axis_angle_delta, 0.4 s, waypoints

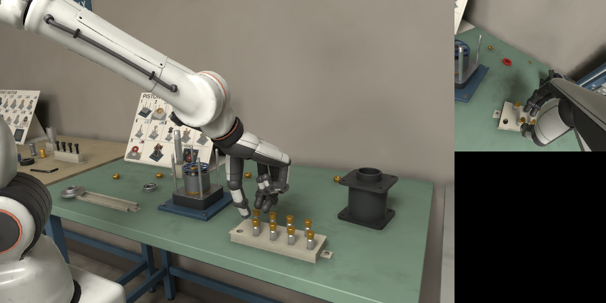R 432 -261 96, 1 1 -100, 93 -36 1, 27, tips 21 43 176, 34 90 178, 9 90 178, -14 57 94, -30 55 85. Base. Camera -209 -585 432, 82 49 -28, 50 -86 -5

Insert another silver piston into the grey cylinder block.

position: 0.0 0.1 -3.3; rotation: -0.86 0.51 0.02 1.2; gripper: 2.7; index: 0.0 0.1 0.0; middle: 0.0 0.0 0.0; ring: 0.0 0.0 0.0; little: 0.0 0.1 -0.1
base: 0.0 0.0 0.0
